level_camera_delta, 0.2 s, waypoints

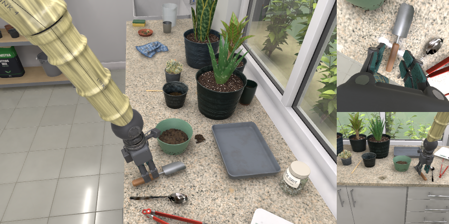R -67 687 515, 18 98 9, 42 0 -91, 49. Camera 1603, 0 65 76, 100 0 0

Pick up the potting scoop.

R497502499500500500500
